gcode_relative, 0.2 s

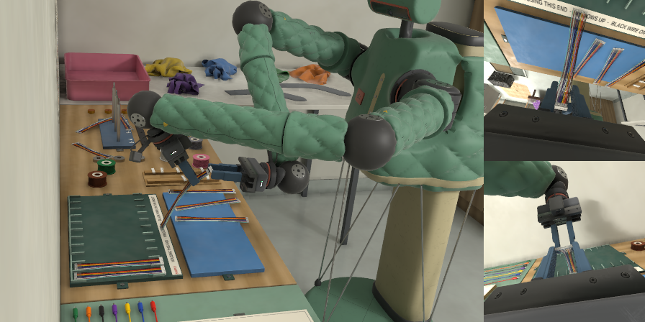R 728 353 959, 99 0 11, 0 -100 1, 32. L 783 354 946, -56 0 -83, 0 -100 0, 26. Base. Camera 1077 1688 1545, -28 -89 -37, -96 26 9

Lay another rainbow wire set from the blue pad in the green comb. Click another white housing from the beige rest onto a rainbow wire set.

T1 G91 G1 X2.0 Y0.3 Z-1.5 A0.2 B0.0 C0.4 S0.0
T2 G91 G1 X0.0 Y0.0 Z0.0 A0.0 B0.0 C0.0 S0.0
